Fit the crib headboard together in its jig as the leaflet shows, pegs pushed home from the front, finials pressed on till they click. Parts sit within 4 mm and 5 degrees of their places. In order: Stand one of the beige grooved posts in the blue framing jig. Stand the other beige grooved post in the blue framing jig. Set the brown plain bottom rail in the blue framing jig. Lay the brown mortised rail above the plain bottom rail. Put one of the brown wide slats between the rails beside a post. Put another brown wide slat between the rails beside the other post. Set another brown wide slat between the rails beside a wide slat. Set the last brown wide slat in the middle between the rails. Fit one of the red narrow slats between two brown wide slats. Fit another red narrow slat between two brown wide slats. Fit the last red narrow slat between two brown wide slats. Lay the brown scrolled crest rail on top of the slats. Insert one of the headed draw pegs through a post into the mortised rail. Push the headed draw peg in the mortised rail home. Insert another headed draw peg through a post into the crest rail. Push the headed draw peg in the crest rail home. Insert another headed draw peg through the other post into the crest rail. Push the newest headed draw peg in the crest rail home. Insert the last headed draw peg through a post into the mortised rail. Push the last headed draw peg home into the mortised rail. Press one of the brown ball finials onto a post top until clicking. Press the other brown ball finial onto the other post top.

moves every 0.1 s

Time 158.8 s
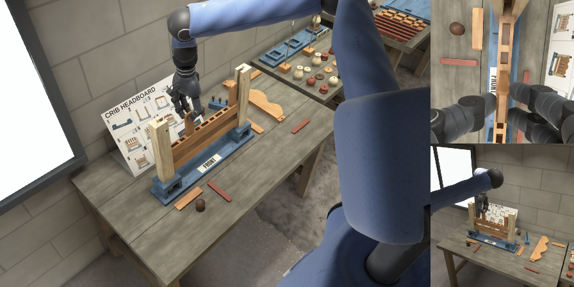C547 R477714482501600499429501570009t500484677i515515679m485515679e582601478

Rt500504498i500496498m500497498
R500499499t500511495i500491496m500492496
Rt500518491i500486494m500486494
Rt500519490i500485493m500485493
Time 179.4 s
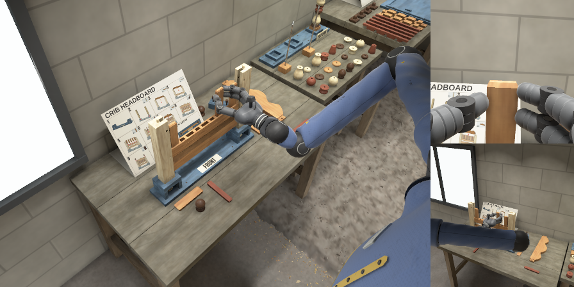C547 R507714507431500572572501569029t500474676i515525678m485525677e655667492

R500511499
R500511498
R500508498
hold
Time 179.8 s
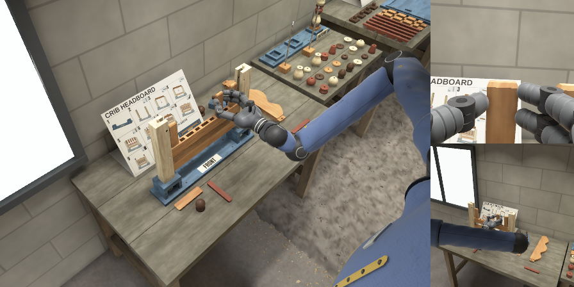C547 R507718507430500572572501570029t500474676i515525678m485525677e654670491

hold
Rt500513496
Rt500506499i500495499m500495499
R501499498t500499500i500501500m500501500
Rt500499500i500502500m500502500
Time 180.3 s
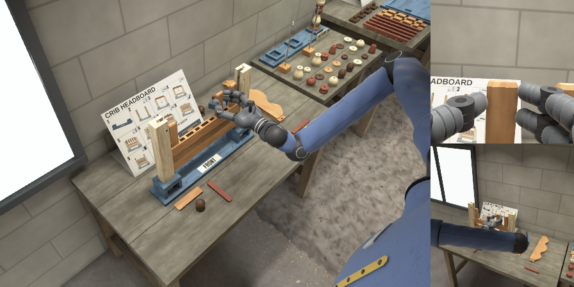C547 R507718507430500572572501570031t500472677i515526678m485526678e654670491

Rt500498500i500503500m500503500
Rt500497500i500504500m500504500
Rt500495500i500505500m500504500
hold
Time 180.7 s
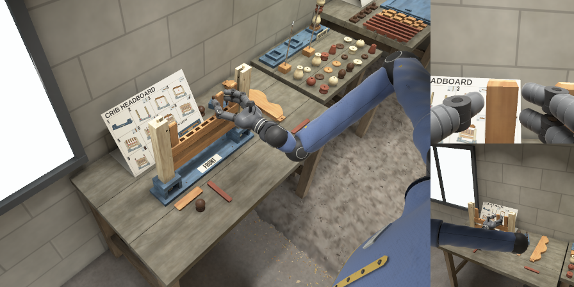C547 R507718507430500572572501570040t500468677i515531678m485530678e654671491

Rt500497500m500502500
hold
Rm500501500
hold
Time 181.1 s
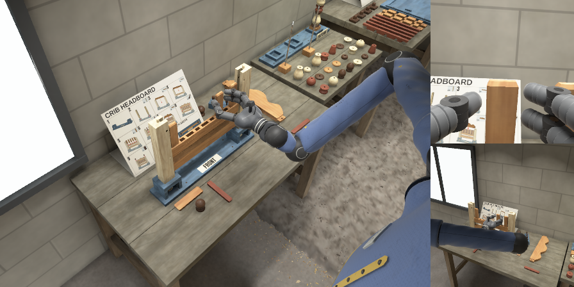C547 R507718507430500572572501570043t500466677i515532678m485532678e654671491

hold
R505498493
R512498486e514510494
R516499481e519514492
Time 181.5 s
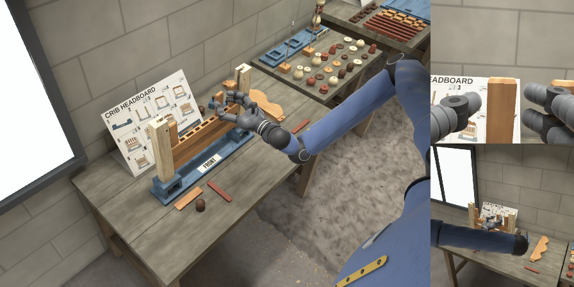C547 R511718504431500572572501569043t500466677i515532678m485532678e656672490

R517499480e520515491
R511498485e514511493
R505499493
hold
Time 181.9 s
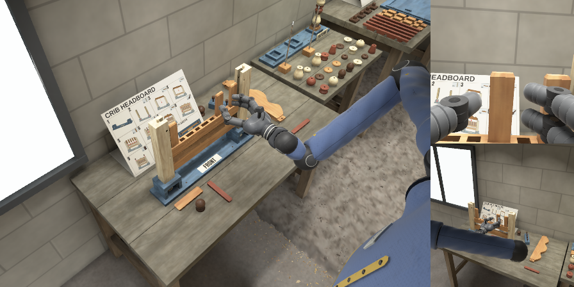C547 R515718499430500572572501570043t500466677i515532678m485532678e661677488

hold
hold
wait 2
R500498497
hold
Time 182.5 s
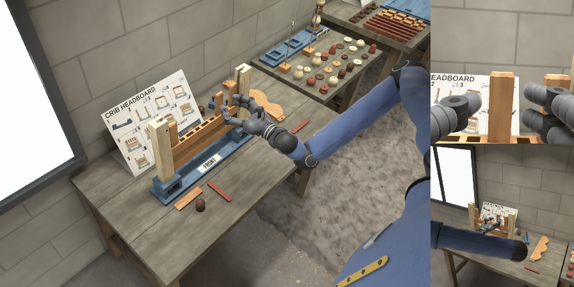C547 R515718499430500572572501570043t500466677i515532678m485532678e661677488

hold
R502499499501500500500t500499500i500501500m500501500
R508500501503499496500t500491500i500510500m500510500
R515501504506497490500t500482500i500518500m500518500
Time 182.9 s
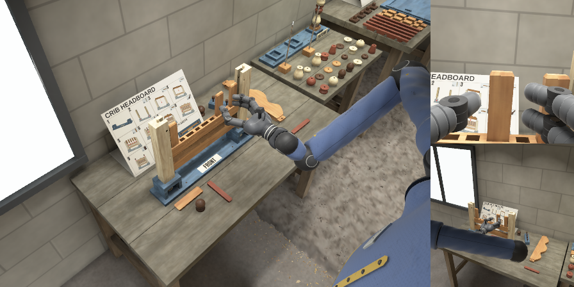C547 R516719500430500572572498570048t500464677i515534678m485534678e663677487

R523502507510496484500t500481500i500519500m500519500
R529505509513495479500
R533506511515494477500
R534505512515493476500
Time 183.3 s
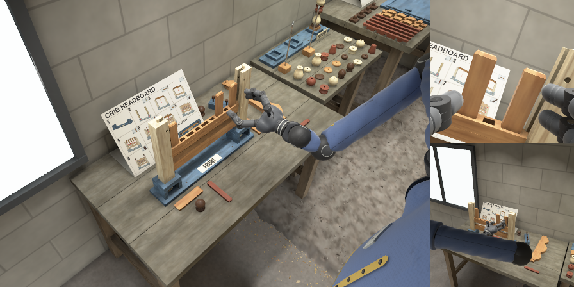C547 R527721504427507568563467571084t500446677i515552678m485552678e679665484

R534505512515493475500
R535505512515494474500
R534505512515494475500
R533505512515493475500
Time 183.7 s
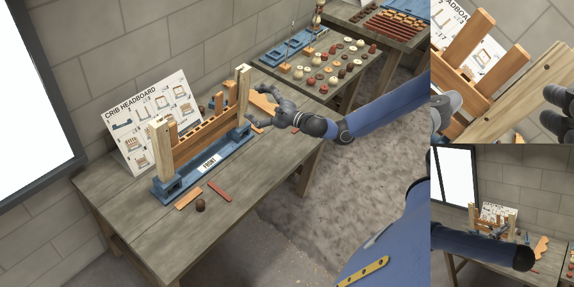C547 R541724510426518564539433564085t500445677i515553678m485553678e698653476

R531505512515493475500
R529505511514494475500
R526505511514494475500
R523504511515494475500
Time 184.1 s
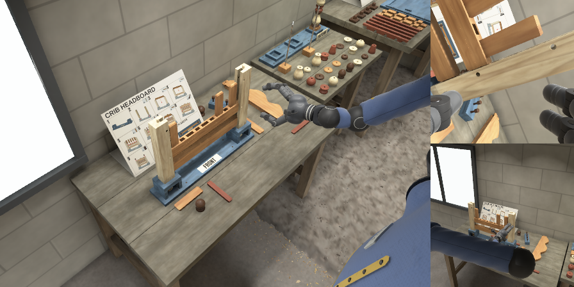C547 R553728515428530563506413548085t500445677i515553678m485553678e711644469

R520505510515494475500
R517505509515494476500
R515504510515492477500e510496491
R513504510515489478500e510497490
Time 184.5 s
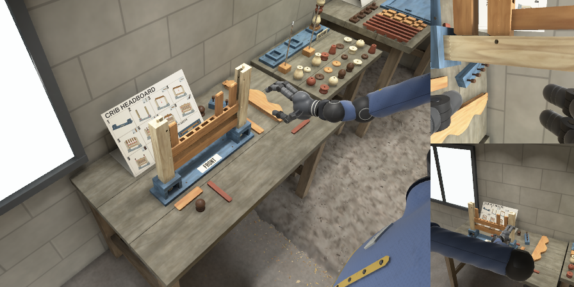C547 R560731520434539564471408526085t500445677i515553678m485553678e716641465

R511503510514485481500
R509504509513481482500
R507505509512480482500
R505503509512480483500
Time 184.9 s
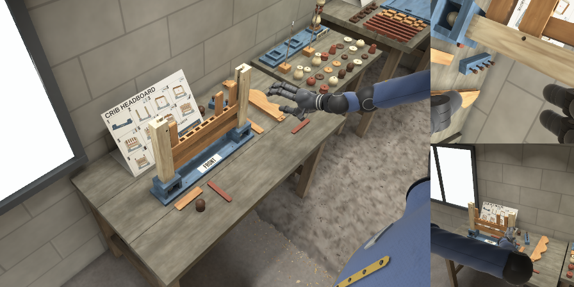C547 R564733525430545556444417496085t500445677i515553678m485553678e720639461

R503503509513480483500
R500503509513479483500
R498503509512479483500
R497503509512480482500
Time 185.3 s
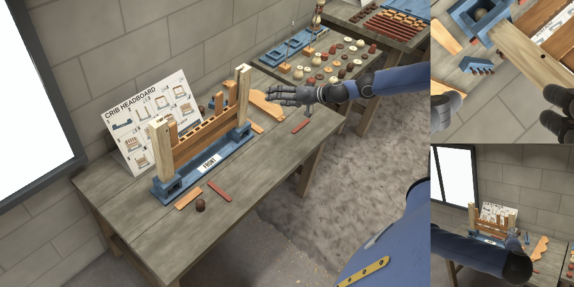C547 R564736529427553543433436463085t500445677i515553678m485553678e720638461

R496502508513480482500
R495502508513480483500
R494502508513480483500
R492503507513480482500
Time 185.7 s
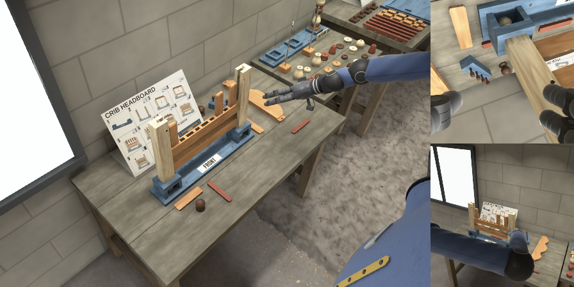C547 R562738532429563533435463433085t500445677i515553678m485553678e716639464

R492502508513480482500
R492502507512481482500
R492503507513481482500
R491503507513480482500
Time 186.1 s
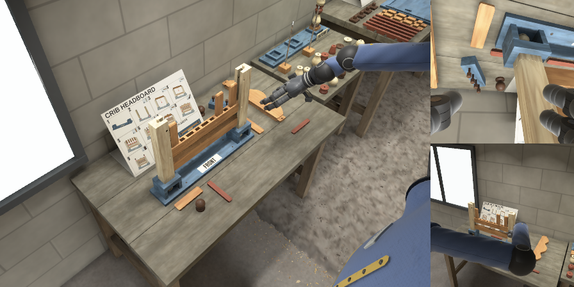C547 R559740536438573527453492412085t500445677i515553678m485553678e708642470

R492503508513480483500
R492504507513480483500
R492505507513480482500
R492505507513481482500e471503519
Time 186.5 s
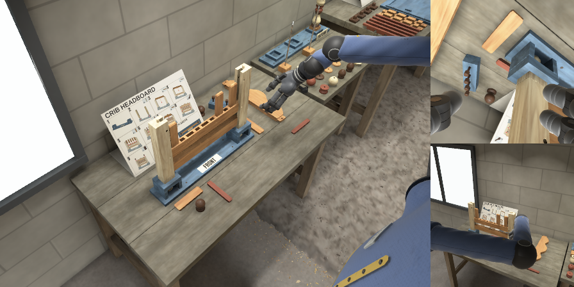C547 R556743539449582525482518403085t500445677i515553678m485553678e698645477

R492506507513481482500
R492506508514480482500
R492508507514479482500
R493509507513480483500
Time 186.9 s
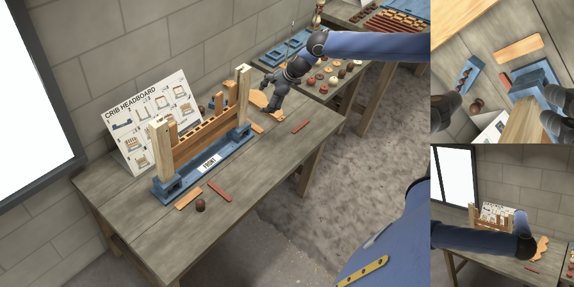C547 R553746543462588529517537409085t500445677i515553678m485553678e687646483

R493509508510478485500
R493510508507476488500
R495510509504474490500
R495511509502473491500
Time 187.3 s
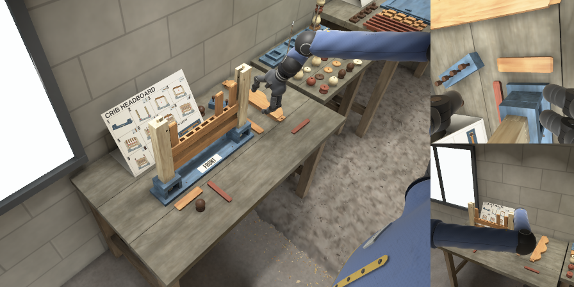C547 R551752547468591527553541426085t500445677i515553678m485553678e678648487

R495511510501472491500
R494513509501471492500
R494513509502472492500e474501509
R494514509502472492500e470500510
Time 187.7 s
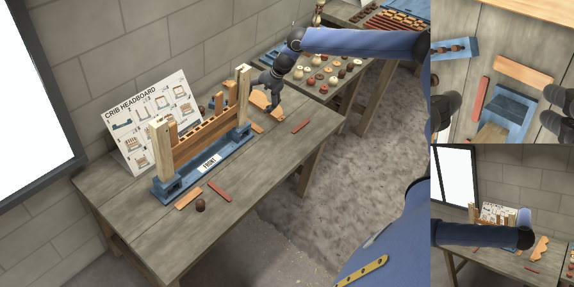C547 R548758551470594515583534455085t500445677i515553678m485553678e669649490

R495514510502472491500
R496515510501472491500
R495514510501472491500
R495516509501472491500
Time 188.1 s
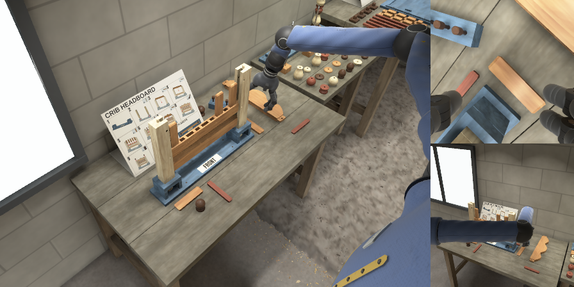C547 R546765556477597506597523493085t500445677i515553678m485553678e654649494

R495516509502472491500
R494516510502472492500
R495516510502472492500
R495516509502472491500
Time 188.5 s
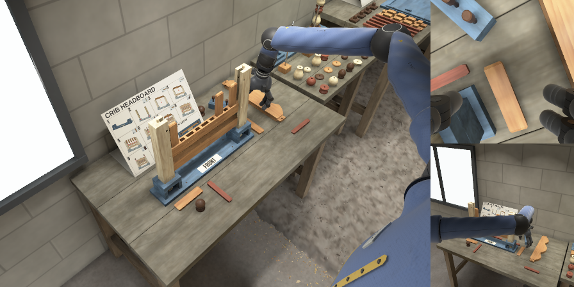C547 R545772559486599501595513528085t500445677i515553678m485553678e638650497

R495515508502473491500
R495513507501476492500
R496510506501482494500
R498506503501487496500
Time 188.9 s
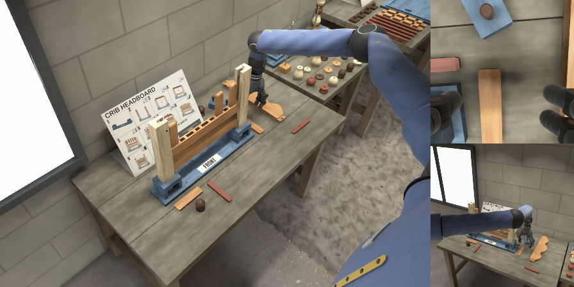C547 R542779564498600499577502563085t500445677i515553678m485553678e621651497

R500502501501493498500
R500499499
hold
hold
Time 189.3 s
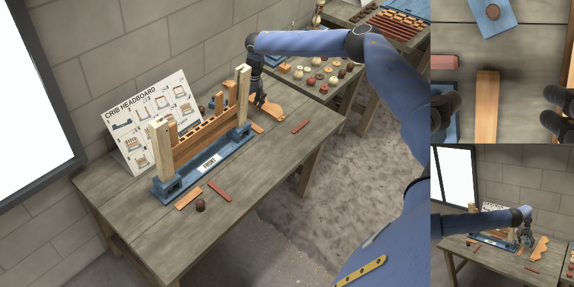C547 R542780564500600500573500568085t500445677i515553678m485553678e619651497

R500507498e490505499
R501517498
R501524498
R501524499
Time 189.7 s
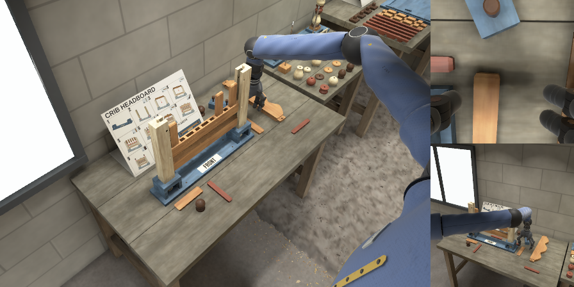C547 R542786564500600500573500568085t500445677i515553678m485553678e617653497

R501518498
R501511498
R501507498
R500505498
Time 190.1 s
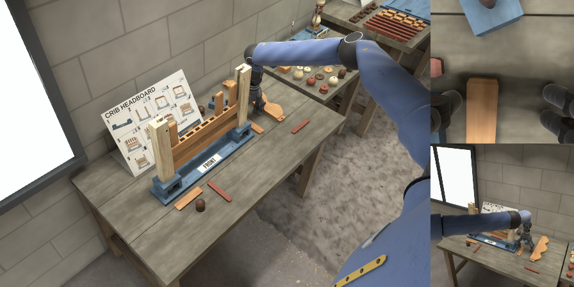C547 R543793564500600500573500568085t500445677i515553678m485553678e615657496

hold
hold
R500501499
hold
